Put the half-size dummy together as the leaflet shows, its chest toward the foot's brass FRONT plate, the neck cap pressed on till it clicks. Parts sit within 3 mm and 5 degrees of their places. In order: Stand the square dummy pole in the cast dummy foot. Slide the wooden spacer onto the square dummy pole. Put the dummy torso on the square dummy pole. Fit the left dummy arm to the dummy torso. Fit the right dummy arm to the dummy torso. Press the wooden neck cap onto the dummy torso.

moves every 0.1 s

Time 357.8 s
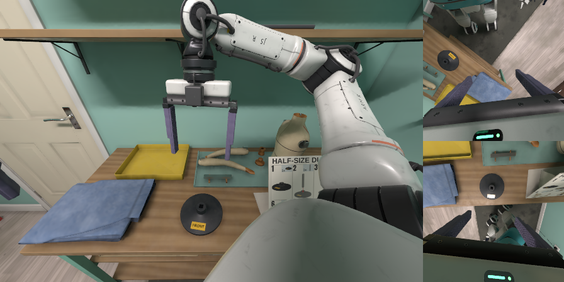C533 R493558321498599487598500481128e570512335 L416544270500600500431500427128e406489200 E453533

B500500583
B500500583
R500500500 B500500582
B500500580
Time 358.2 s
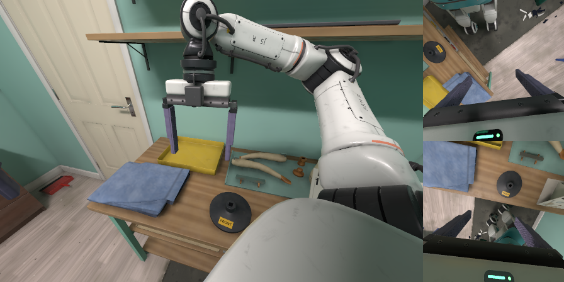C533 R493558321498599487598500481128e566512337 L416544270500600500431500427128e407489196 E453533

B500500578
B500500576
B500500573
B500500569
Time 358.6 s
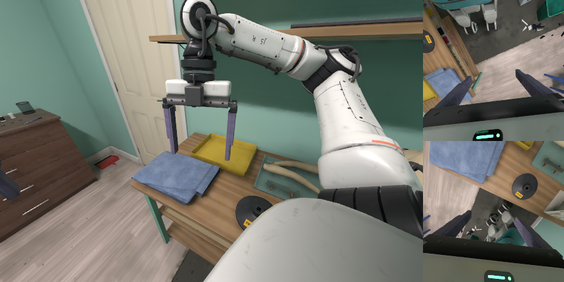C533 R493558321498599487598500481128e566512337 L417544270500600500431500427128e407489196 E453533

B500500564
B500500560
B500500555
L500500501 B500500549
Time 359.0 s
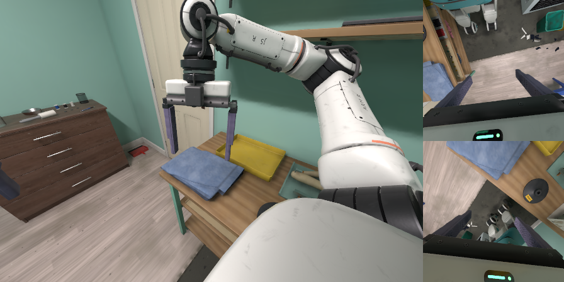C533 R493558321498599488598500481128e568512336 L416544270500600500431500427128e406489198 E453533

B500500543
R501500501 B500500537
L501500500 B500500530
B500500524
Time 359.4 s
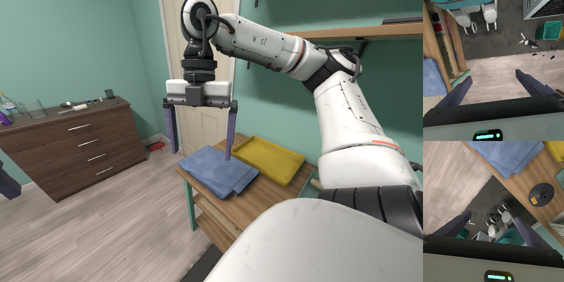C533 R493558321498599488598500481128e566512337 L417544270500600500431500427128e407489197 E453533

B500500517
R501500500 L500500501 B500500510
B498500503
B490500500
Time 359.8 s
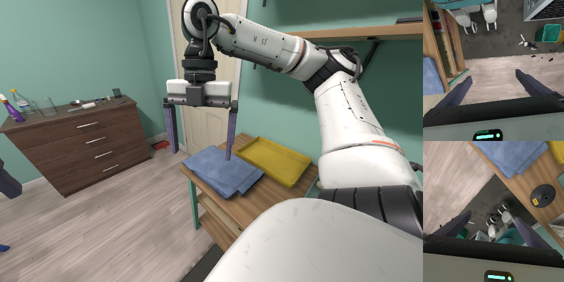C533 R493558321498599488598500481128e566512337 L417544270500600500431500427128e407489197 E453533

B476500499
B461500500
B450500500
B444500499
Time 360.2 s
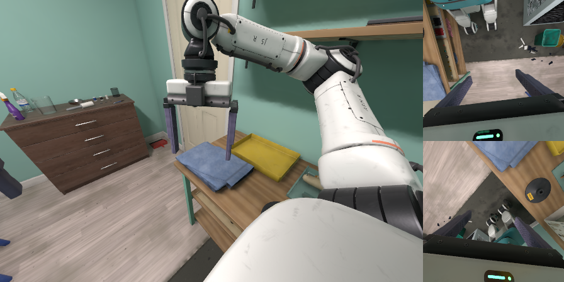C533 R493558321498599487598500481128e564512339 L417544270500600500431500427128e404489199 E453533

B443500499
B446500500
L500500500 B454500500
B466500499
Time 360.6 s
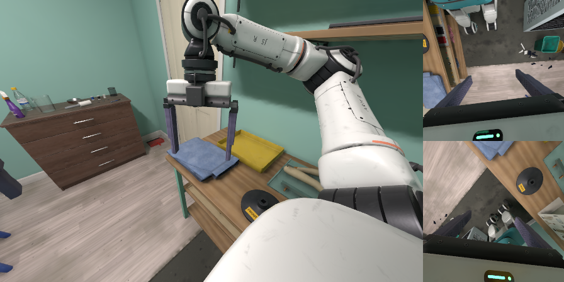C533 R493557321498599488598500481128e565512339 L417544270500600500431500427128e405489199 E453533

B481500499
B494500498
B501500491
R499501501 B502500478
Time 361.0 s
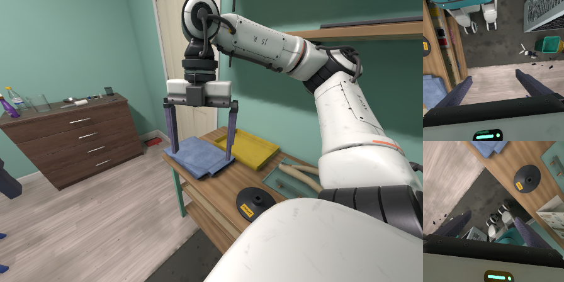C533 R493558321498599488598500481128e567512337 L417544270500600500431500427128e407489197 E453533

B500500464
R502500500 L502499501 B499500452
R502500500 B499500443
B500500435
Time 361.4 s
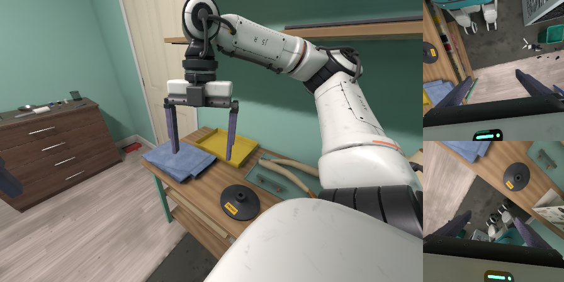C533 R494558321498599488598500481128e564512338 L417544271500600500431500427128e407489194 E453533

R500500500500501500500 B500500430
R501500500 L501500500 B500500427
B499500426
B500500427
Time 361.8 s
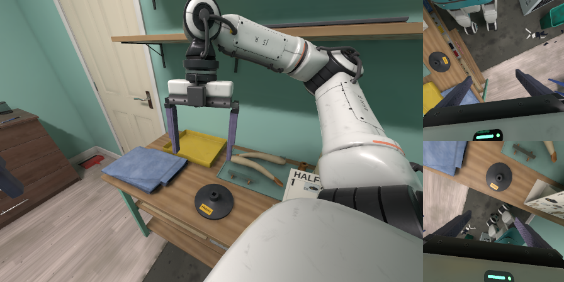C533 R494558321497599488598500480128e564513338 L417544271500600500431500427128e407489194 E453533

B500500432
B500500439
B500500447
B500500457
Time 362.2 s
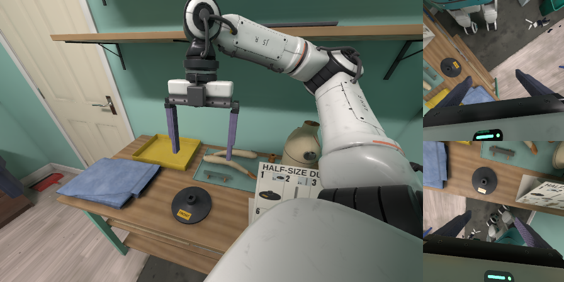C533 R494558321497599488598500480128e565513337 L417544271500600500431500427128e407489195 E453533

R499500500 B500500469
L499500499 B500500483
R498500499500499500500
hold
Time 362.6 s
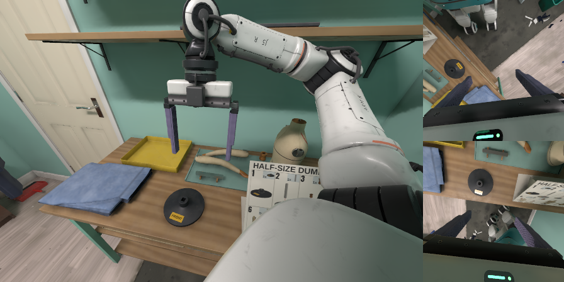C533 R493558321497599488598500481128e567512337 L417544270500600500431500427128e407489197 E453533

hold
L500500500
hold
hold
R500506504499504501460 L503510507502497498460
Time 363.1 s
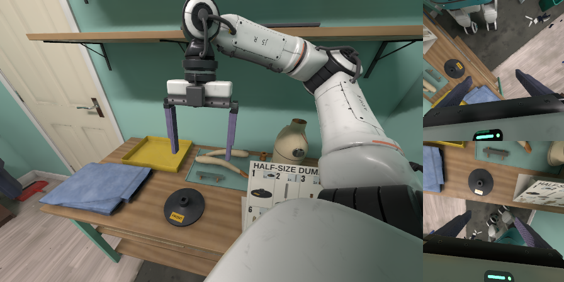C533 R493558321497599488598500481128e567512337 L417544270500600500431500427128e407489197 E453533

R501514508498509502460 L506521515505494495460
R502520512498513503460 L509530522507492492460
R502523515498515504500 L510535526509491491500
R502524516497516504500 L511537527510490490500e487517501
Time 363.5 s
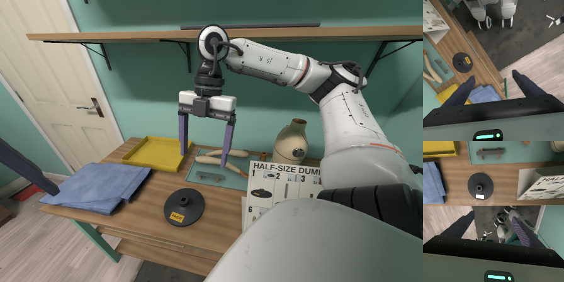C533 R494567327489598485592504461099e573519337 L421558281511599512443516420098e402495198 E453533

R502524517497516504460 L511536528511490490466e487518500
R502524518498517504460 L510536528511491489500e486521500
R502525519498517504477 L510536527511491489500
R501525520497517505500 L509534527511491488500
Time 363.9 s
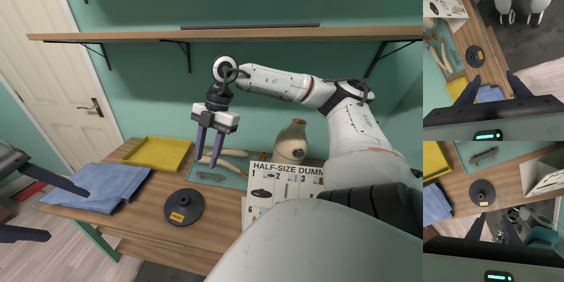C533 R495578335479597485578507438046e581527335 L426574292524592529459537417075e396504199 E453533

R501524521497517505500 L510533527511492488500
R501523521498517504500 L509532526511493488500
R501524522498517504500 L508531525512493488500
R501524523498517504500 L508530525512493488500
